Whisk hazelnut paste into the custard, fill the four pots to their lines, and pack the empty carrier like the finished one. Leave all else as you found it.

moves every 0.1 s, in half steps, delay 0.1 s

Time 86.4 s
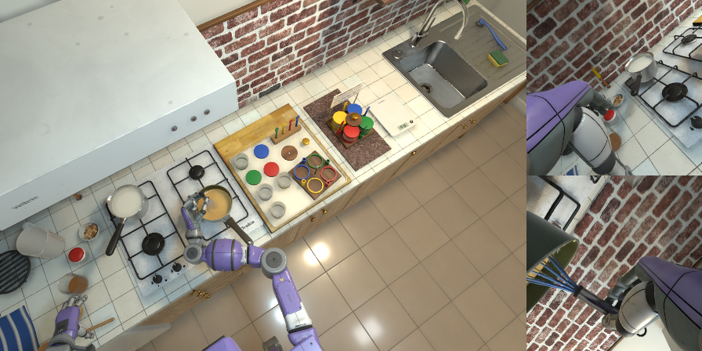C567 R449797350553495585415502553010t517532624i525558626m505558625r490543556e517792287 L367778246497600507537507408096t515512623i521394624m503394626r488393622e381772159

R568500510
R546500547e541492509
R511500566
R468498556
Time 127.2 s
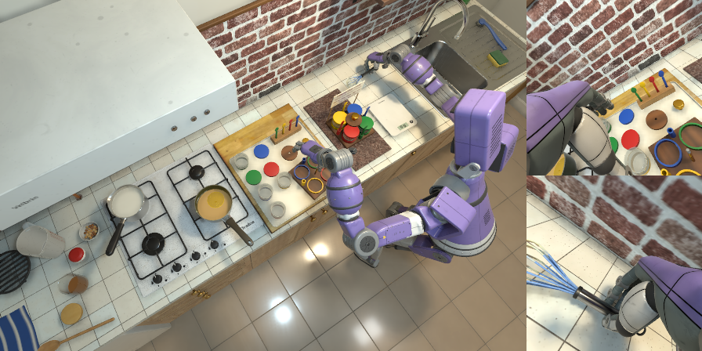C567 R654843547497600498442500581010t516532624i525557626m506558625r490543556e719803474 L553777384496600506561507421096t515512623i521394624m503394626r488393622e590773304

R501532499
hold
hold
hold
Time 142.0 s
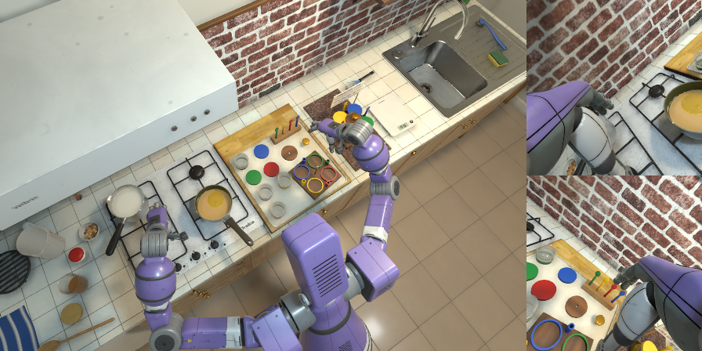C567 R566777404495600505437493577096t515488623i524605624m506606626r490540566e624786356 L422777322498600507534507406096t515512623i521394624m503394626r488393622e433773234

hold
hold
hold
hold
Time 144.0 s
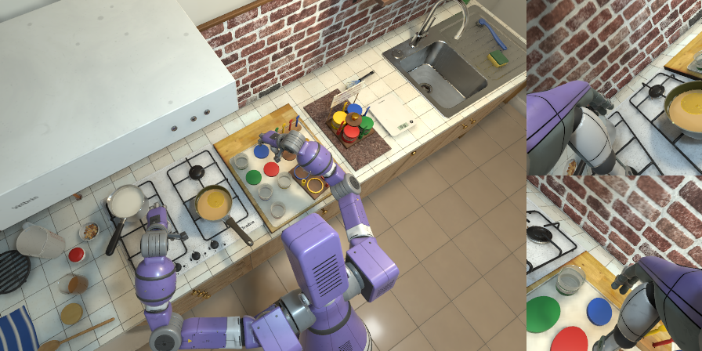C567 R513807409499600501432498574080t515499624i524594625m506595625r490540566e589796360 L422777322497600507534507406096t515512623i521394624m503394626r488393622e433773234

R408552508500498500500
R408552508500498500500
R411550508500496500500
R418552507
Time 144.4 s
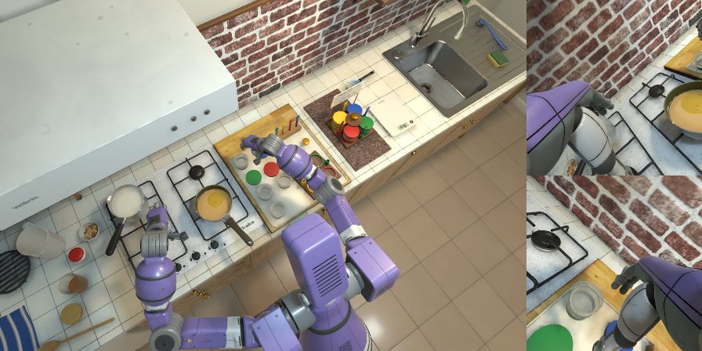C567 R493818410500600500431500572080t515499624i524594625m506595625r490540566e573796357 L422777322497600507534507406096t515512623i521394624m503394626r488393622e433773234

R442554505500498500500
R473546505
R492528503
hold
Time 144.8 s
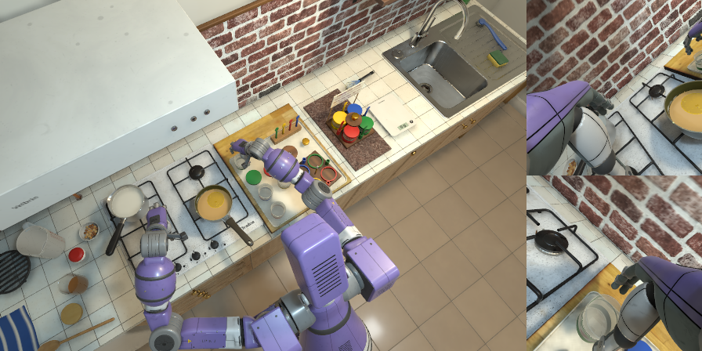C567 R483829411500600500430500571080t515499624i524594625m506595625r490540566e560795352 L422777322498600507534507406096t515512623i521394624m503394626r488393622e433773234

hold
hold
R503510500
R504520501t500502500i500497500m500497500
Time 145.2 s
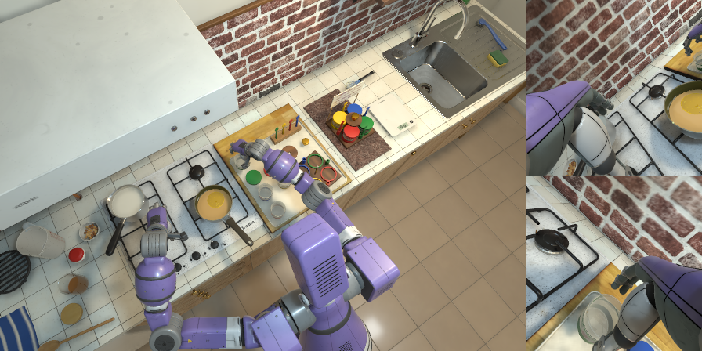C567 R483829411500600500430500571080t515499624i524594625m506595625r490540566e560795352 L422777322498600507534507406096t515512623i521394624m503394626r488393622e433773234

R504524501t500508500i500491500m500491500
R500520500t500511500i500488500m500488500
R500514500t500511500i500488500m500488500
Rt500510500i500495500m500494500
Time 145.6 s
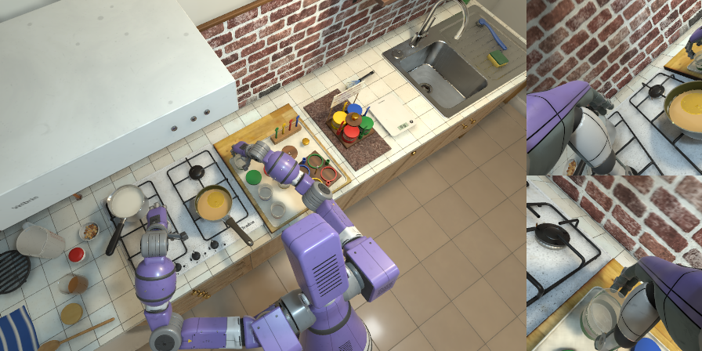C567 R483833411500600500430500571063t515507625i524585625m506585625r490540566e561798352 L422777322498600507534507406096t515512623i521394624m503394626r488393622e433773234

Rt501500500i500499500m501500500
Rt500505500i499498500m500499500r500500499
Rt500509500i499495500m500496500r500500497
Rt500512500i499494500m500495500
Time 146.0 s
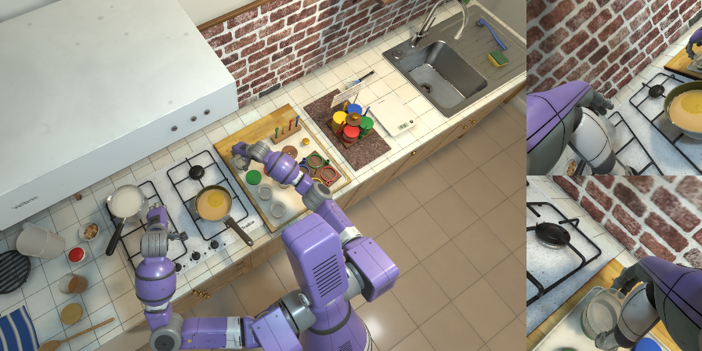C567 R483834411500600500430500571061t515508624i524584625m506584625r490540565e561798352 L422777322498600507534507406096t515512623i521394624m503394626r488393622e433773234

Rm500495499r500500497
Rt501512499i500493500m500494499r500500497
hold
Rr500500497
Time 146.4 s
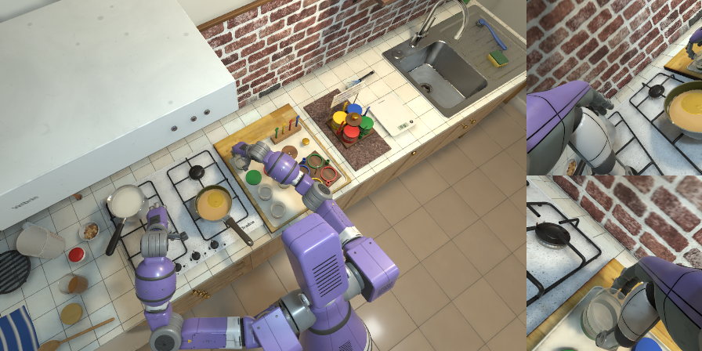C567 R483834411500600500430500571059t515509625i524584625m506583625r490541561e561798352 L422777322498600507534507406096t515512623i521394624m503394626r488393622e433773234

hold
Rr500501497
hold
R501486499
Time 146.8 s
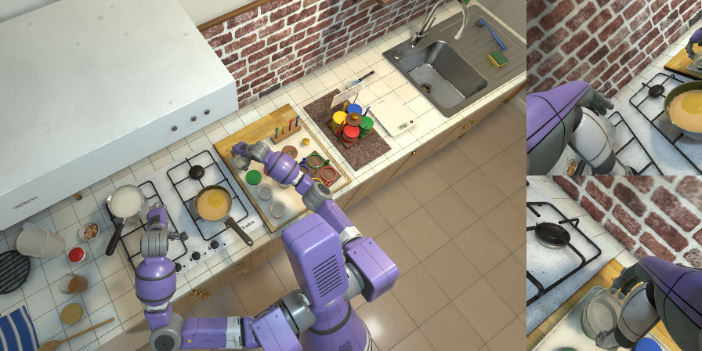C567 R483834411500600500430500571059t515509624i524583625m506583625r490541558e561798352 L422777322498600507534507406096t515512623i521394624m503394626r488393622e433773234

R501460499r500501498
R514436488500498500500e521478515
R532424473500494500500
R557436458500490500500
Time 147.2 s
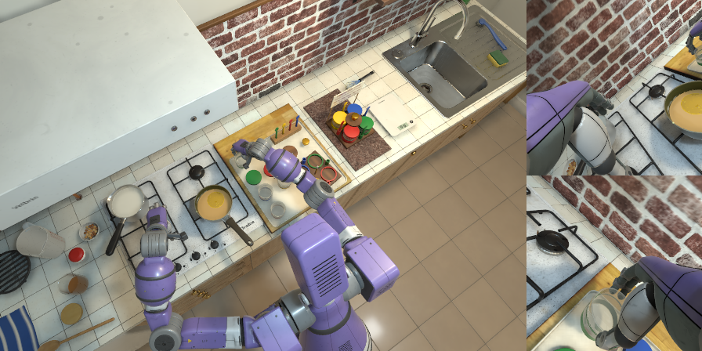C567 R485825409500600500429500570059t515509624i524583626m506583625r490542556e562796353 L422777322498600507534507406096t515512623i521394624m503394626r488393622e433773234

R573460445499486499500
R585480435499484499500
R588488432499484499500
R590490431499484499500
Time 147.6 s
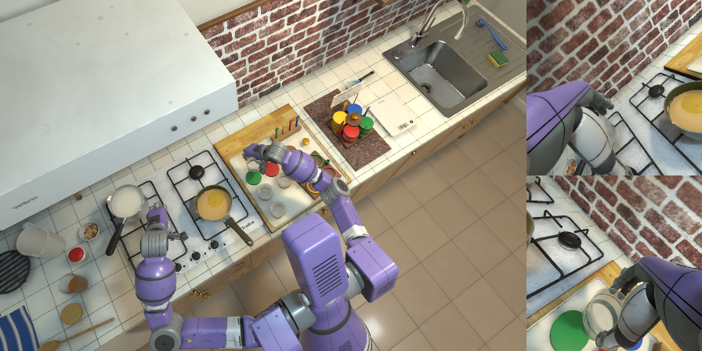C567 R501817398500600501422499563059t515509624i524583626m506583625r490542556e579800357 L422778322498600507534507406096t515512623i521394624m503394626r488393622e433773234

R585490432497484500500
R585490432497482500500e592514494
R588492432499482499500
R590490431499484499500
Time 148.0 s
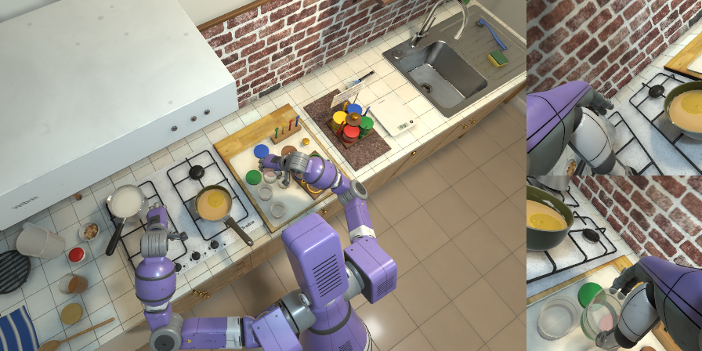C567 R518815384500600501416499554059t515509624i524583626m506583625r490542556e598806357 L422777322498600507534507406096t515512623i521394624m503394626r488393622e433772234

R585492432496484499500
R587498434497484497500
R584512437499484499500
R566540450499488499500
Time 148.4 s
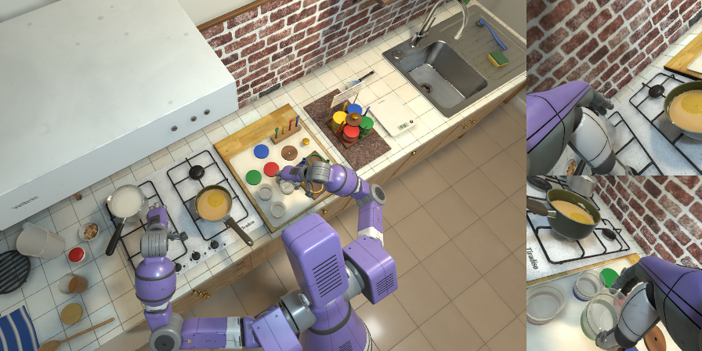C567 R536814370501600501410500544059t515509624i524583626m506583625r490542556e617807353 L422778322498600507534507406096t515512623i521394624m503394626r488393622e433772234

R538572470497492500500
R514582488
R504570496
R501548499
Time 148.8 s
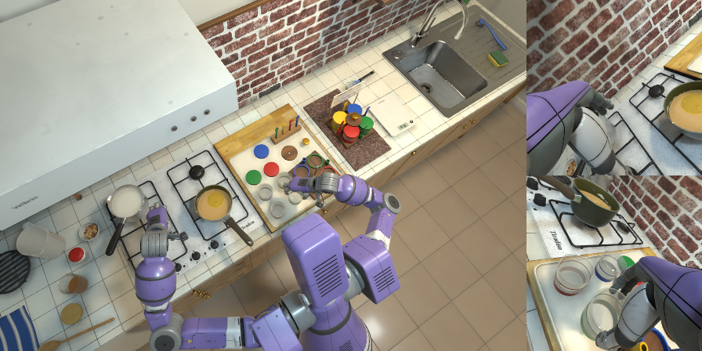C567 R544828365500600500408500540059t515509624i524583626m506583625r490542556e632811345 L422777322498600507534507406096t515512623i521394624m503394626r488393622e433772234

R500530500
R500516500
hold
R500502500
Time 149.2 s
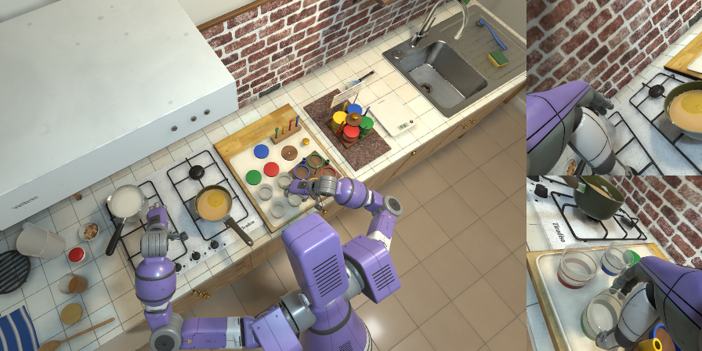C567 R544834365500600500408500540059t515509624i524583626m506583625r490542556e634813342 L422777322498600507534507406096t515512623i521394624m503394626r488393622e433772234

hold
hold
Rt501506500i499496500m500497500
Rt500501500i500500501m500499500
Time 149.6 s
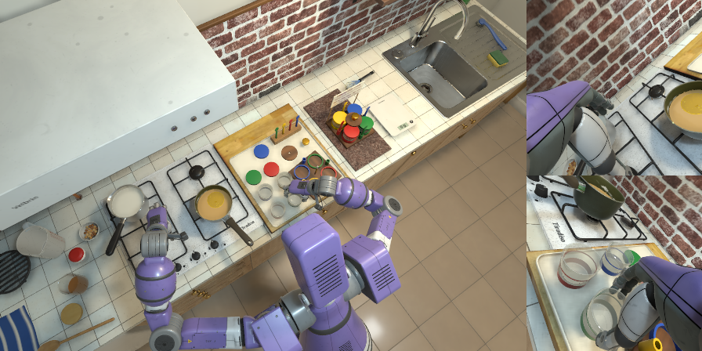C567 R544834365500600500408500540059t515509624i524583626m506583625r490542556e634813342 L422777322498600507534507406096t515512623i521394624m503394626r488393622e433772234

R500500500t500499500i500501500m500501500
Rt500498500i500502500m500502500
Rt500498500i500502500m500503500
Rt500497500i500503500m500503500
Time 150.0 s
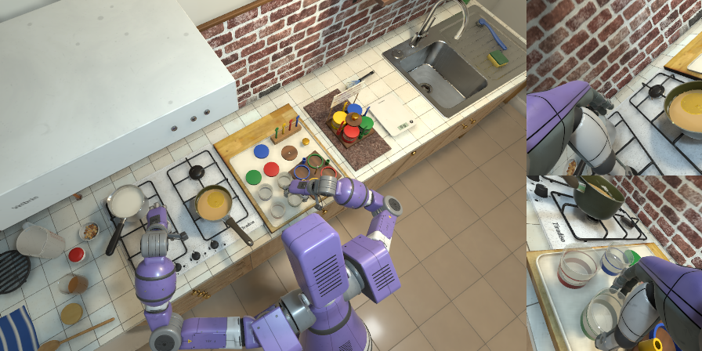C567 R544834365500600500408500540063t515507624i524585626m506585625r490542556e634813342 L422777322498600507534507406096t515512623i521394624m503394626r488393622e433772234

Rt500493500i500508500m500508500r500499504
Rt500494500r500498506
Rr500498506
Rt500499500r500499506
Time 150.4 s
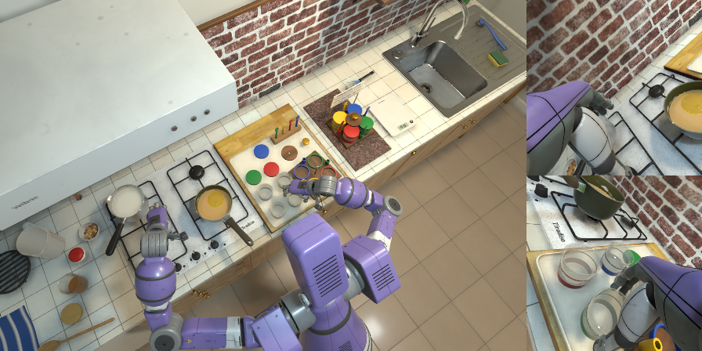C567 R544834365500600500408500540077t515501624i524593626m506592625r490541560e634813342 L422777322498600507534507406096t515512623i521394624m503394626r488393622e433772234

hold
Rr500500503
hold
Rr500500501
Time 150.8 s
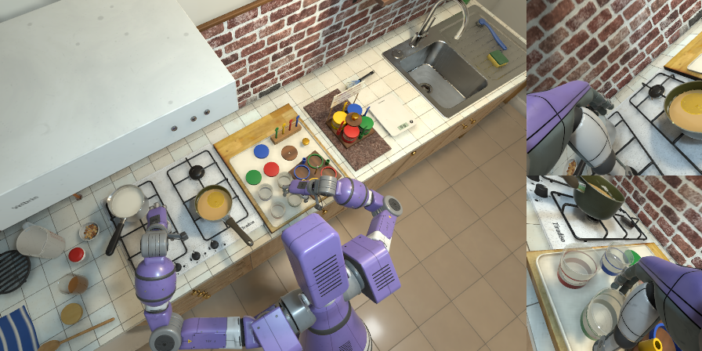C567 R544834365500600500408500540078t515500624i524593626m506593625r490540565e634813342 L422777322498600507534507406096t515512623i521394624m503394626r488393622e433772234

hold
hold
hold
hold
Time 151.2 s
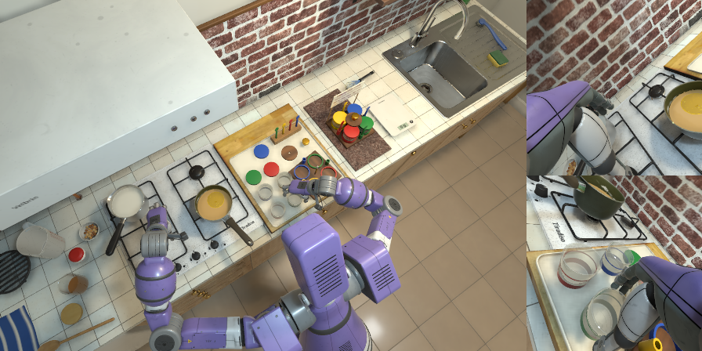C567 R544834365500600500408500540078t515500624i524593626m506593625r490540566e634813342 L422777322498600507534507406096t515512623i521394624m503394626r488393622e433772234

hold
hold
hold
hold
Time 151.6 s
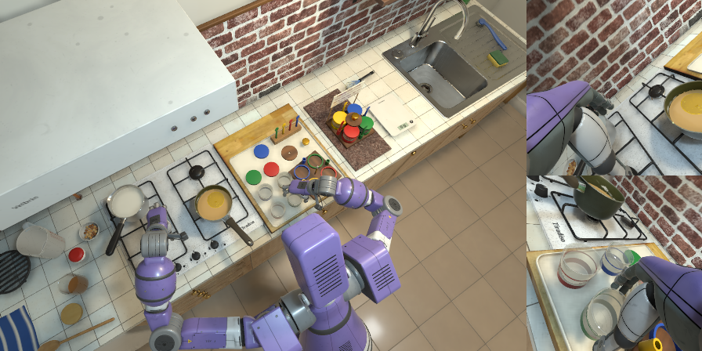C567 R544834365500600500408500540078t515500624i524593626m506593625r490540566e634813342 L422777322498600507534507406096t515512623i521394624m503394626r488393622e433772234

hold
hold
hold
hold
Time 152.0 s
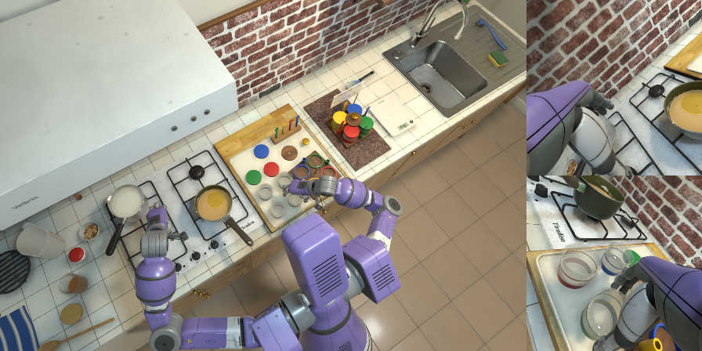C567 R544834365500600500408500540078t515500624i524593626m506593625r490540566e634813342 L422777322498600507534507406096t515512623i521394624m503394626r488393622e433772234

hold
hold
hold
hold
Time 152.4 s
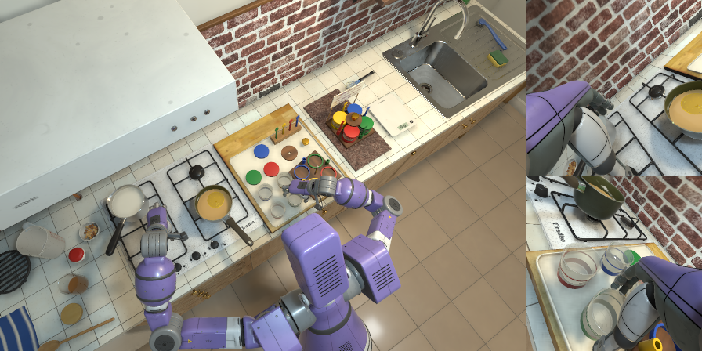C567 R544834365500600500408500540078t515500624i524593626m506593625r490540566e634813342 L422777322498600507534507406096t515512623i521394624m503394626r488393622e433772234

hold
hold
hold
hold
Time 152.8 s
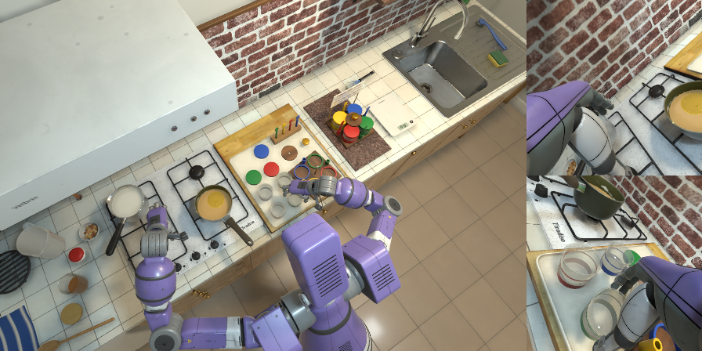C567 R544834365500600500408500540078t515500624i524593626m506593625r490540566e634813342 L422777322498600507534507406096t515512623i521394624m503394626r488393622e433772234

hold
hold
hold
Lt500499501i500499500
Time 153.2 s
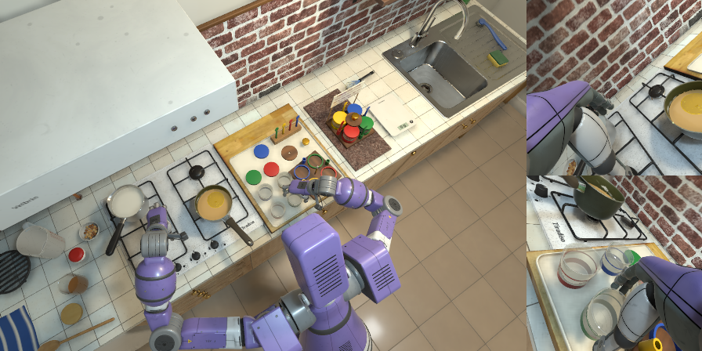C567 R544834365500600500408500540078t515500624i524593626m506593625r490540566e634813342 L422777322498600507534507406096t515512623i521394624m503394626r488393622e433772234

Lt520487503i501492497m501496499r500499500
Lt549458496i502479489m501483496r499491497
Lt559428477i504470481m501471491r498484493
Lt536411458i505467473m500462482r496470482
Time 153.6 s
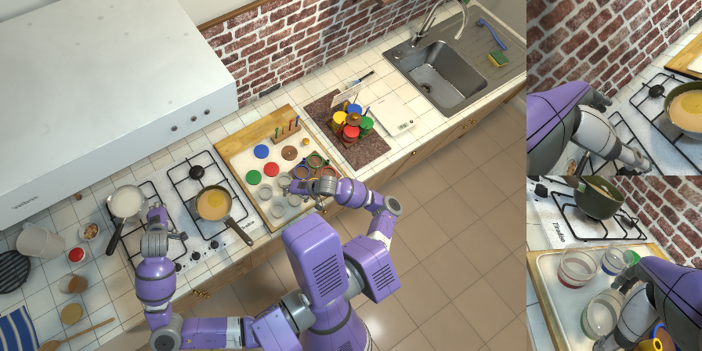C567 R544834365500600500408500540078t515500624i524593626m506593625r490540566e634813342 L422777322498600507534507406092t549490624i522382618m504384624r487388620e433772234

Lt499421455i504481482m500473484r496476485
Lt481450469m500484488r497483488
Lt482479488i500499498m500494494r499493494
Li499509506m500501501r500498498
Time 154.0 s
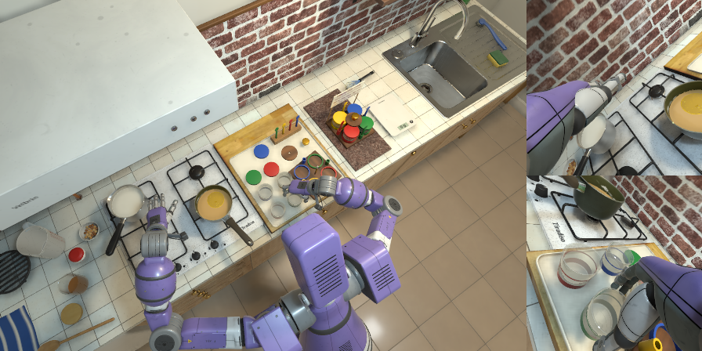C567 R544834365500600500408500540078t515500624i524593626m506593625r490540566e634813342 L422777322498600507534507406031t564401576i527359600m504350606r483360603e433772234

Lt499501501i498530513m500522512r501511507
Lt503504503i497551508m500548514r502535513
Lt504505504i498549498m500558503r503553507
Lt504504503i499529493m500541496r503547498
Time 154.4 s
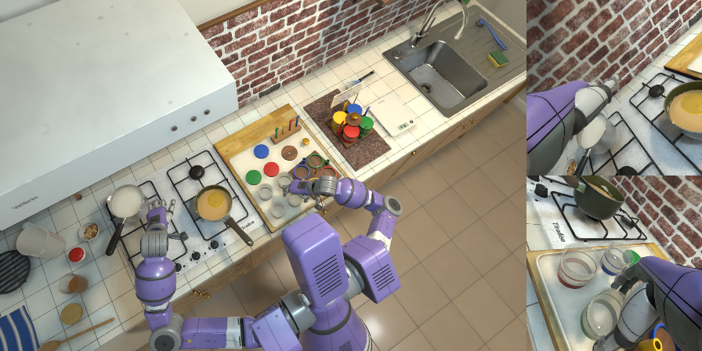C567 R544834365500600500408500540078t515500624i524593626m506593625r490540566e634813342 L422777322498600507534507406000t561401577i524399613m504384620r484382614e433772234

Lt503502501r502529491
Lt501501501i500504498m500507496
hold
R500494500t500496500i500504500m500504500 L503502500501502499500
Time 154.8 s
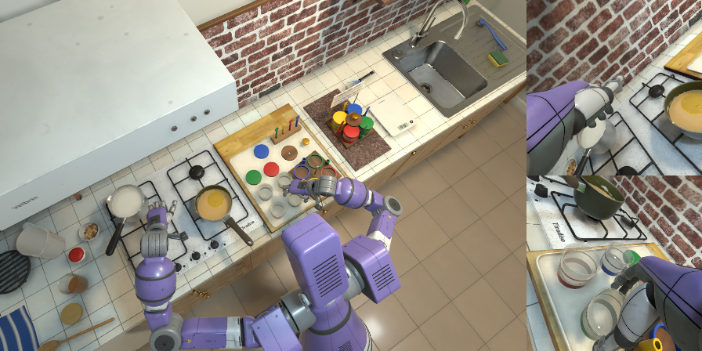C567 R544834365500600500408500540078t515500624i524593626m506593625r490540566e634813342 L422777322498600507534507406000t564404580i523419606m504414612r487421606e433772234

R500474500t500491500i500508500m500510500 L517508500503508494500
R503450503t500488499i500511499m500513500 L534516500504516490500
R516432513501508501500i500508498 L551524502507524487500
R533422526501516501500 L562530502510530484500
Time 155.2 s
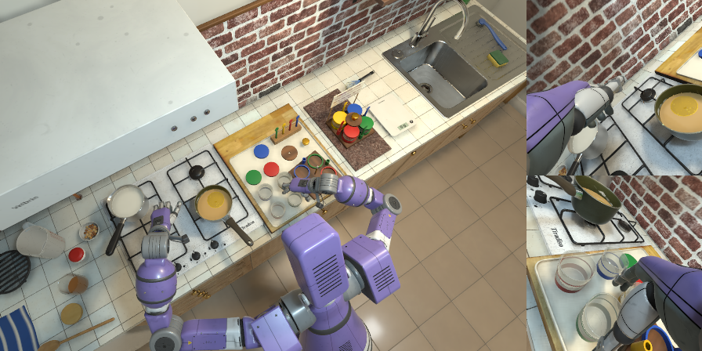C567 R544827365500600500408500540096t515490624i524603625m506604626r490540566e633812344 L427780322503600509527508404000t564404580i523420605m504416611r487421606e433774232

R549422536501522501500 L566532500510534481500
R556428543501526501500 L565530502510534481500
R560430547501528501500 L567532503511532480500
R560430547501530501500 L567534503510532479500
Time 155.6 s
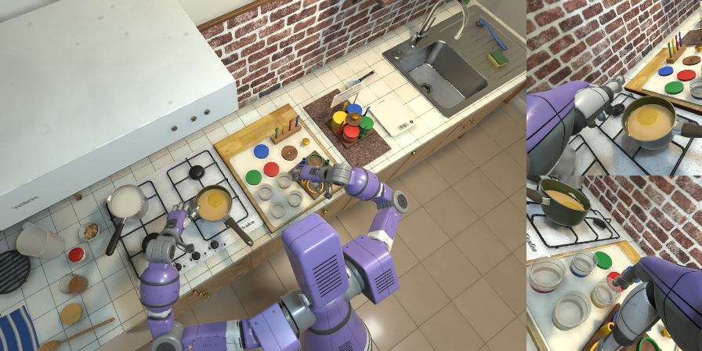C567 R554811373499600501416498555096t515488623i524601626m506607625r490540566e636803345 L442786323517598514505513401000t564404580i523420605m504416611r487421606e433778228

R560428547503530500500 L567534503508534480500
R559430546503528500500 L565532505510534481500
R560430547503528503500 L567532503510534481500
R560428547503528503500 L567534503510532481500
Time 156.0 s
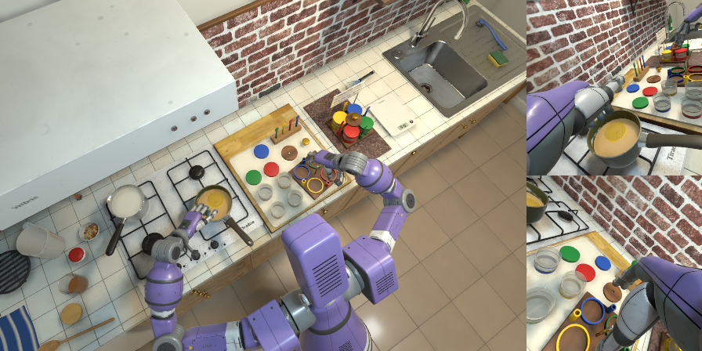C567 R567796383498600503430497571096t515488623i524601626m506607625r490540566e640795345 L456793324534593514483521404000t564404580i523420605m504416611r487421606e433782226

R560428547503528500500 L567534503510532481500
R560430547503528500500 L568534505510534479500e500524514
R556432546501528501500e499460507 L567534503510534479500
R553436543503526503500e501458504 L567534503510532481500
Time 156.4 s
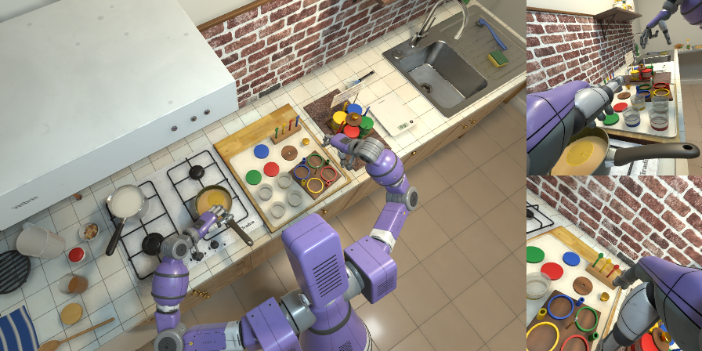C567 R579781393498600505445495584096t515488623i524601626m506607625r490540566e640789347 L471800324550586510464531412000t564404580i523420605m504416611r487421606e434787228

R546446533504522501500e499466504 L565534505510532481500
R533464524503516500500e497476503 L559536505508530483500
R517480514e499486501 L544544504505522489500
Re500494500 L525544502503512494500
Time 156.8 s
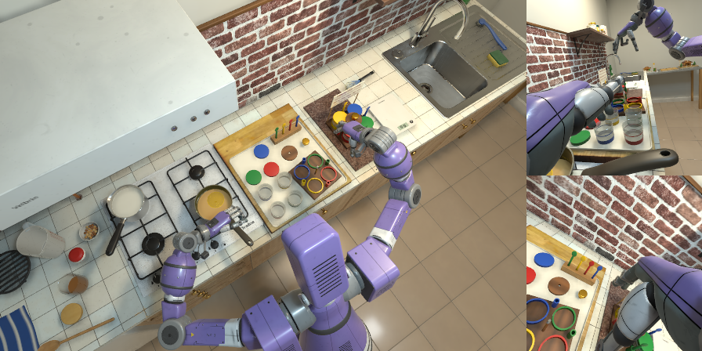C567 R588771399497600506458493590096t515488623i524601626m506607625r490540566e640782347 L484807325561579503450542424000t564404580i523420605m504416611r487421606e434795234

L511530500
L501510499
hold
hold
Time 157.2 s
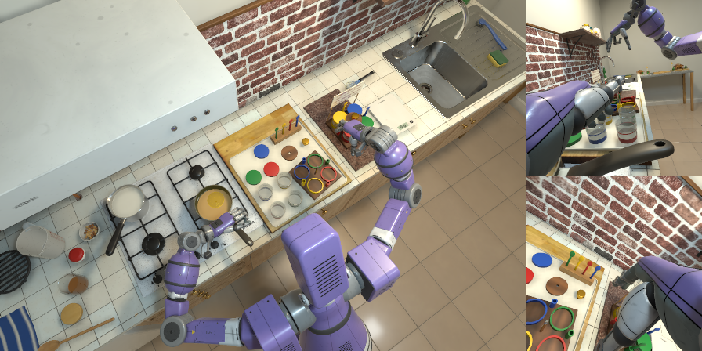C567 R588771399497600507458493590096t515488623i524601626m506607625r490540566e640781347 L487812325563578502449543426000t564404580i523420605m504416611r487421606e435798236

L496520501
L496542501
L497554500
L497552500
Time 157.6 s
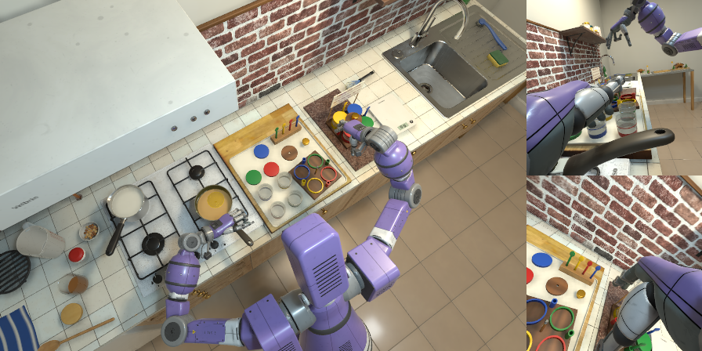C567 R588771399497600507458493590096t515488623i524601626m506607625r490540566e640781347 L486818325563578502449543426000t564404580i523420605m504416611r487421606e435800236

L499552501
L500552500
L500548500
L500544500e504512501
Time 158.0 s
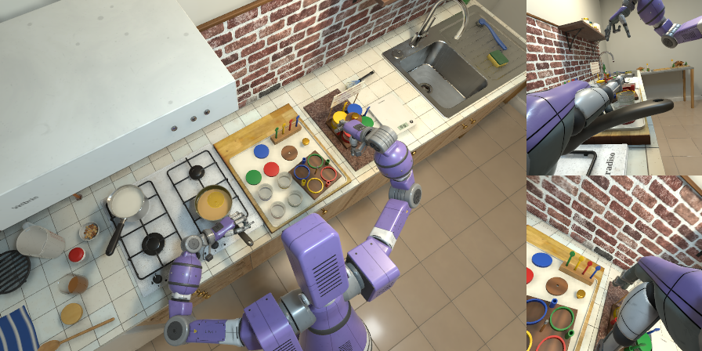C567 R588771399497600507458493590096t515488623i524601626m506607625r490540566e640781347 L486828325563578502449543426000t564404580i523420605m504416611r487421606e437804235

L500528500e501506501
hold
L500502500500500500500
Li499508496m500509496r500508496
